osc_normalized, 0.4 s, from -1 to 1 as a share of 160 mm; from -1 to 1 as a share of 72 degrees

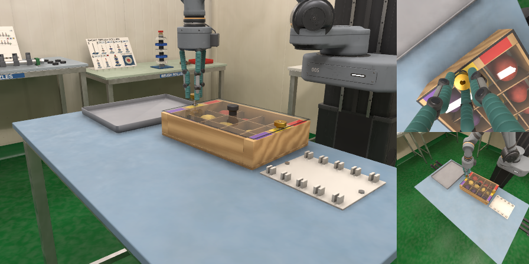R 430 -257 109, 0 0 -100, -99 -14 0, 27. Base. Camera 1074 562 336, -59 -74 -32, -78 63 0

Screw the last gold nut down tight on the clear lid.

[-0.001, 0.000, -0.073, 0.000, 0.000, 0.000, 1.00, 0.000, 0.000, 0.000]
